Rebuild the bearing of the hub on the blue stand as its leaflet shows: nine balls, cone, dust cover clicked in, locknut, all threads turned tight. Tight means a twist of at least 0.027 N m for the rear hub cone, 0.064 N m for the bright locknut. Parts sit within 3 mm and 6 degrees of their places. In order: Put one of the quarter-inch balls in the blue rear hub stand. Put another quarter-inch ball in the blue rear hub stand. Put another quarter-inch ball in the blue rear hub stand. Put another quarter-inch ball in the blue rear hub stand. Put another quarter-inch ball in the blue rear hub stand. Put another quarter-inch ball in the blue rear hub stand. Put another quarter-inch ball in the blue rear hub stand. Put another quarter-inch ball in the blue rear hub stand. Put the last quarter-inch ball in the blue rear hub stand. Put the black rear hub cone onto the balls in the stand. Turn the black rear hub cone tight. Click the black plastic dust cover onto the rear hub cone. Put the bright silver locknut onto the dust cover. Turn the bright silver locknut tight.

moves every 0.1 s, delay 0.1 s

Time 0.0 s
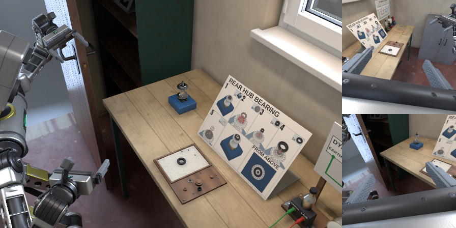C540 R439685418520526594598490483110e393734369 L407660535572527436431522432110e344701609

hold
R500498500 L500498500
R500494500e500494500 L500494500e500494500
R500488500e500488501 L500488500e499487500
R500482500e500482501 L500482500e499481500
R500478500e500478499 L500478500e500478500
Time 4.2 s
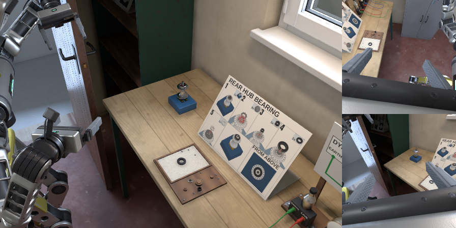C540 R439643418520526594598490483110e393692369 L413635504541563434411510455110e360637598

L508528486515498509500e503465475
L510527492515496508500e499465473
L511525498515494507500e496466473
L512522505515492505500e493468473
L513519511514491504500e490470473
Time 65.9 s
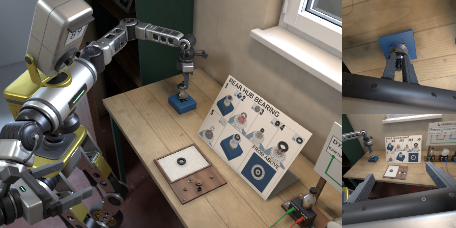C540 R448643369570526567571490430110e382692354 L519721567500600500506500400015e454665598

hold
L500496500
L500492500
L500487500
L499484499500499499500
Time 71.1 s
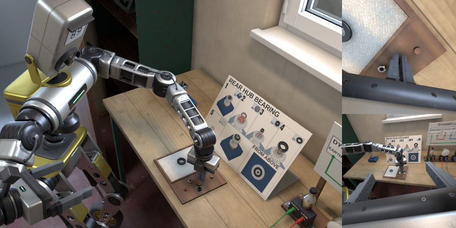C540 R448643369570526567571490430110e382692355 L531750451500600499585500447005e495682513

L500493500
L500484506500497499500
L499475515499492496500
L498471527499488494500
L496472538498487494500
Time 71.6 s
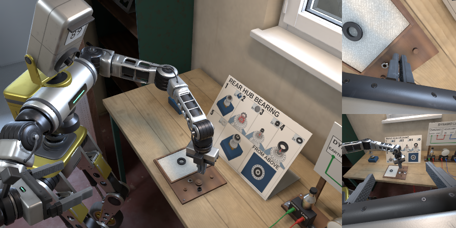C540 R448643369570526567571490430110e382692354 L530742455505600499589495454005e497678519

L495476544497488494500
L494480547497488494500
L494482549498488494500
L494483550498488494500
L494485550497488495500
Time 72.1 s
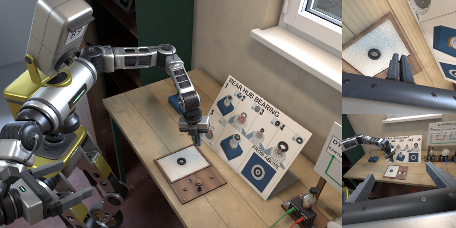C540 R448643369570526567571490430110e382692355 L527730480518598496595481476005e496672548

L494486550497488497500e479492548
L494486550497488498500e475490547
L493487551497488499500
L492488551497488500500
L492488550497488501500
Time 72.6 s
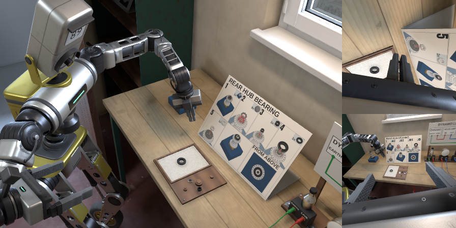C540 R448643369570526567571490430110e382692354 L523722508525597495597475500005e483668575

L492488550498488503500
L492488550499488504500
L491489551499488505500
L491488551499488506500
L491488551499488507500
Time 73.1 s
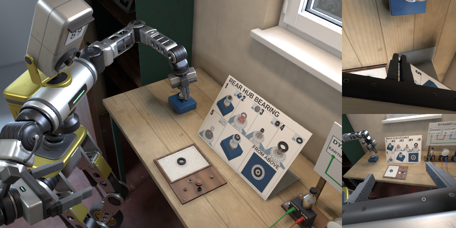C540 R448643369570526567571490430110e382692354 L519715536520598496595482524005e464666593

L491489551500488507500
L491491550500488508500
L491494549501488508500
L492501542501488507500
L494511528501487507500
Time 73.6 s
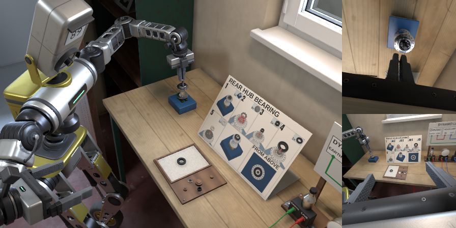C540 R448643369570526567571490430110e382692354 L513710564506600499589495545005e449665600

L497517515501490505500
L500518505501496502500
L500515500
L500512499
L501509499500500500500
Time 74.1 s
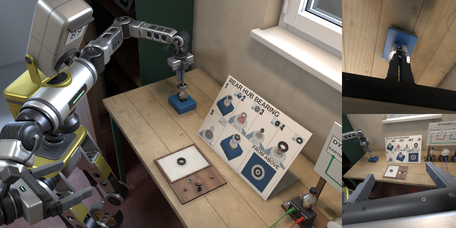C540 R448643369570526567571490430110e382692354 L512719569500600500584500555005e447665601

L501506499
hold
hold
L500500500
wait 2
L500500500500500500510
hold
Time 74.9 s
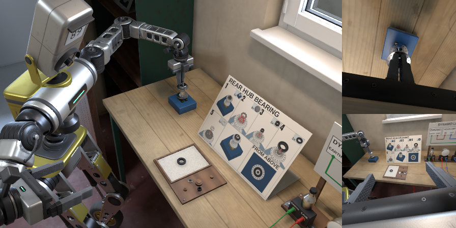C540 R448643369570526567571490430110e382692354 L512721569500600500584500555005e447665600

hold
hold
L500498500
L500494500
L500489500
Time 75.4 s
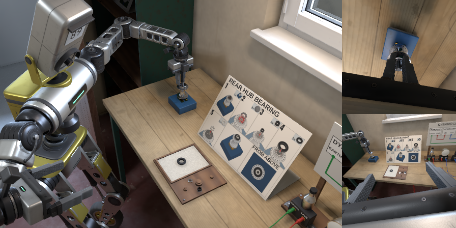C540 R448643369570526567571490430110e382692354 L512721569500600500584500555015e447665600

L499486500
L504485495501502501500
L512486487504507502500
L518489479506511502500
Re501500500 L521490475506512502500e535498483
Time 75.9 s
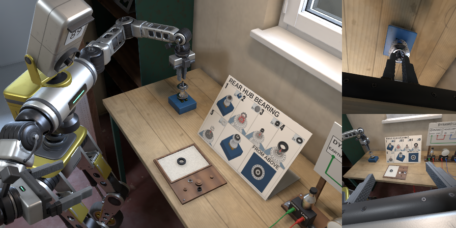C540 R448643370570526567571490430110e382692354 L515713566499600502586500551015e452665599

L518494479505511503500
L512501487505511503500
L506506494504509502500
hold
L500501500
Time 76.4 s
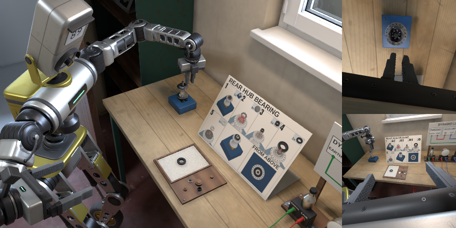C540 R448643369570526567571490430110e383692354 L523712557496599513595500532015e466665591

L499501500500500500500
hold
hold
L501493497499508499500
L501487492497516498500
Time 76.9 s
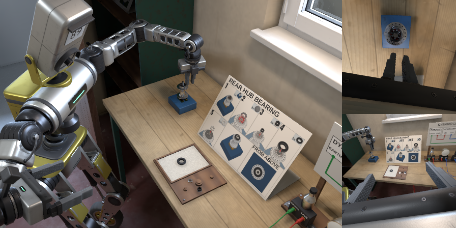C540 R448643369570526567571490430110e383692354 L523712557496599513595500531015e466665591

L499489483496518498500
L498494473496518497500
L498500466497518497500
L497505462497519497500
L497507461497519496500
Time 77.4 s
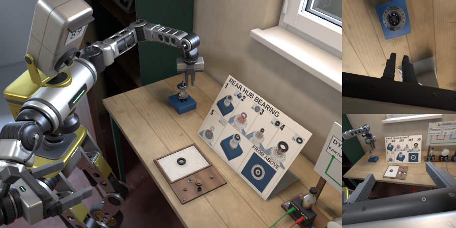C540 R448643369570526567571490430110e383692354 L522708546504600507600496499015e467664590

L497507461498518496500
L497507461498518496500
L497508461498518496500e514500488
L497509461498518496500e515500487
L497508461499519495500e515501485
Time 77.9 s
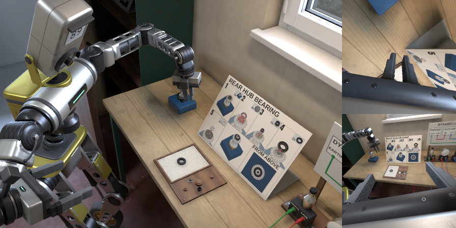C540 R448643369570526567571490430110e383692355 L520712524512599500593488465015e475665584

L496508461500518495500
L496508461500518496500
L496509461500518496500
L497508461500518495500
L496508461501519495500
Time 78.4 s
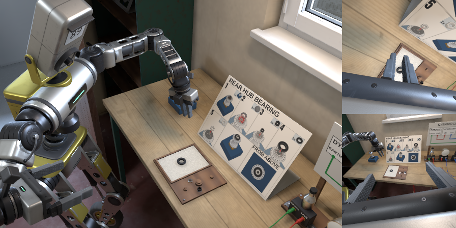C540 R448643369570526567571490430110e383692355 L519717503520598494574481435015e484667574

L496509461502519496500
L497509461502518496500e516501470
L496508461502518495500
L496508461502518495500
L496509461502518496500
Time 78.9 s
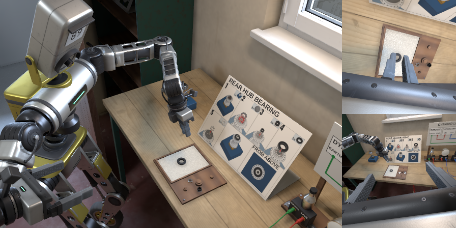C540 R448643369570526567571490430110e382693354 L516722481525596490544479413015e493669558

L496510461503518496500
L496510460503518496500
L496511461503518496500
L496511462503518496500
L496512461503518496500
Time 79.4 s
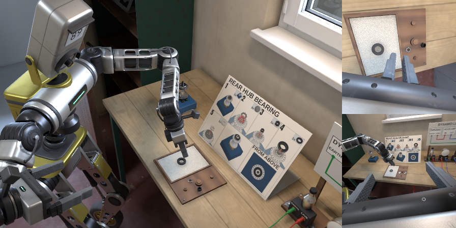C540 R448643369570526567571490430110e382692354 L514727459528595486510482402015e498671539

L497513461504518496500e500501463
L497514462504518496500
L497515463504518496500
L497519465504518496500
L499520469504518495500
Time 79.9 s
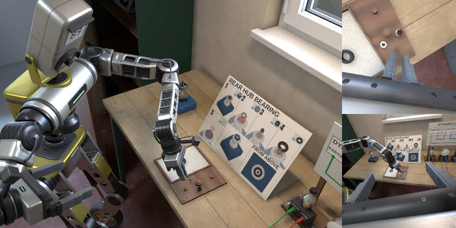C540 R448643369570526567571490430110e383692354 L513735438530594483475491404015e497673518

L500520477504518495500
L502519485503516496500
L503516492501510497500
L503513497
L503510498500500500500
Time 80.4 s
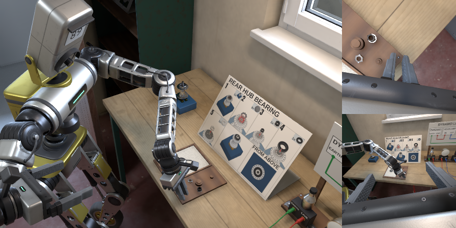C540 R448643369570526567571490430110e383692354 L513746426532593481448500415015e494678507

L504507498
L502505499
L501503500
hold
hold
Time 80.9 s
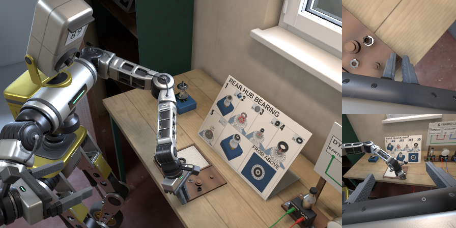C540 R448643369570526567571490430110e383692354 L514749426531593481448500415015e493680506

L500500500500500500485
hold
hold
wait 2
L500496500
L500491502
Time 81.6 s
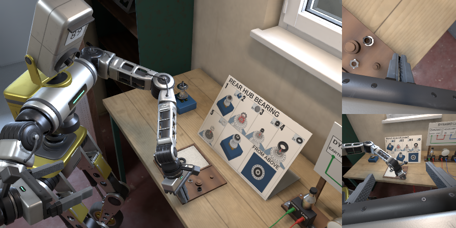C540 R448643369570526567571490430110e383692354 L514749426532593481448500415005e493680506

L500481511501500500500
L501474523502500501500
L502472536
L503476545502500501500
L503480550
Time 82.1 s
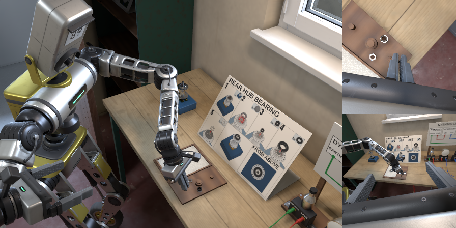C540 R448643369570526567571490430110e383692354 L515739435531593482447501415005e497674516

L503482551502499501500e503482546
L503484552503499501500e499483547
L502486553503500502500
L503486553502500502500
L503488553502500502500
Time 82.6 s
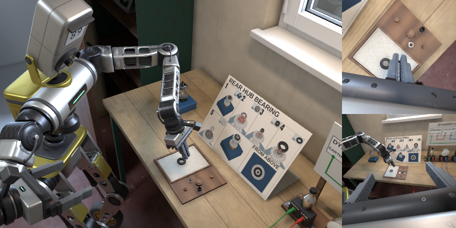C540 R448643369570526567571490430110e383692354 L516729463530594485448503415005e498666543

L502488553503500502500
L502488553503500502500
L502489553502500503500
L503490553502499504500e474494541
L503490553503499504500e472493538
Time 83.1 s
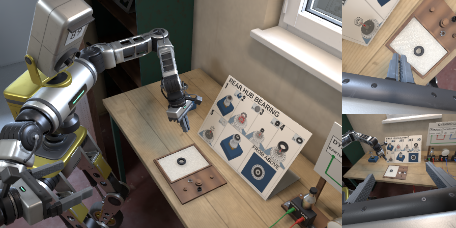C540 R448643369570526567571490430110e383692354 L517722493526596489448504415005e487663569

L502489553503500504500
L502489553503500505500
L502490553502500505500
L502490553502500505500
L501490554503500506500
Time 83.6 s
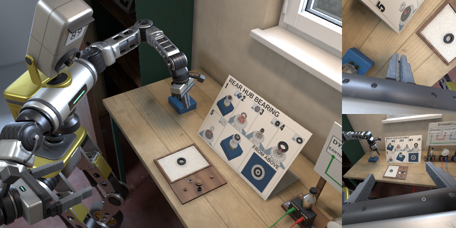C540 R448643369570526567571490430110e383692354 L518716522518598493448503415005e471662588

L501490554503500506500
L502490553503500506500
L502492552503500506500
L502496549502500506500
L500506537502500506500
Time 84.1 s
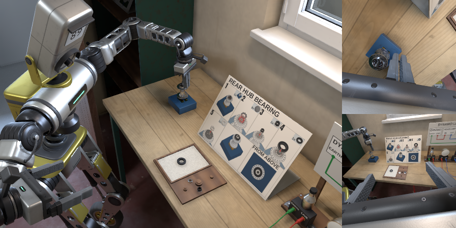C540 R448643369570526567571490430110e383692354 L519711552507600497447501415005e458664596

L499516523503500505500
L500519511
L500517504501500501500
L499513501
L499510500
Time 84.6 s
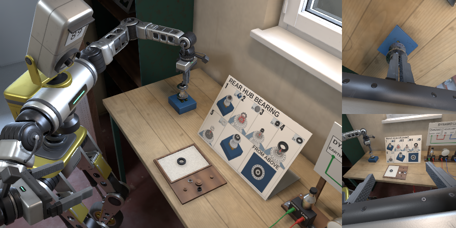C540 R448643369570526567571490430110e383692354 L519717563500600500447500415005e455665597

L499507500
L499504500
L500502500
hold
L500500499
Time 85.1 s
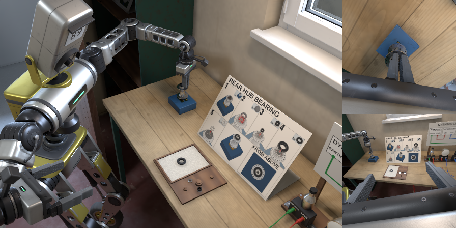C540 R448643369570526567571490430110e383692354 L519721564500600500447500415005e455665597

hold
hold
hold
hold
L500500500500500500522
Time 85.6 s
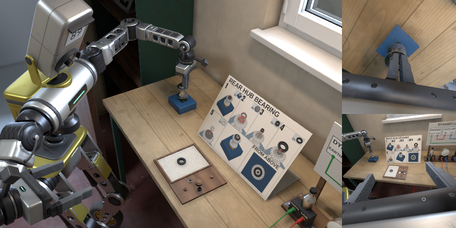C540 R448643369570526567571490430110e383692354 L519721563500600500447500415005e455665597

hold
hold
hold
L500499500
L500496500
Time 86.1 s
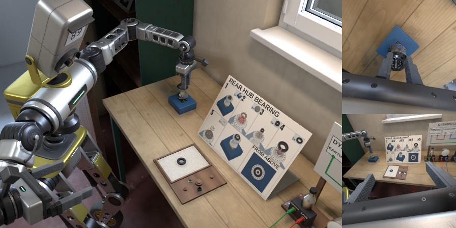C540 R448643369570526567571490430110e383692354 L519721563500600500447500415027e455665597

L500491500
L500487500
L499484500499499499500
L495481500498494495500
L488480501497490490500
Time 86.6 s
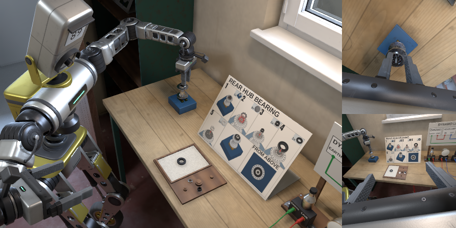C540 R448643369570526567571490430110e383692354 L518715563500600499448500415027e455665598

L478486502496489489500
L473495502495489489500
L480504502494489489500e458511508
L490509501494490490500
L496507499
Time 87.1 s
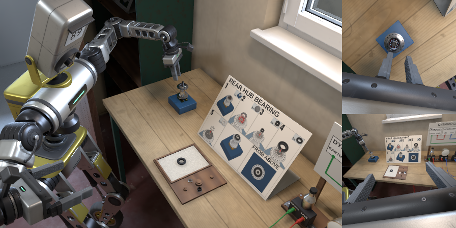C540 R448643369570526567571490430110e383693354 L508710564521597494466501406027e435668603

L499502499499498499500
L500500500
hold
L500498499500499500500
L501491493498494501500
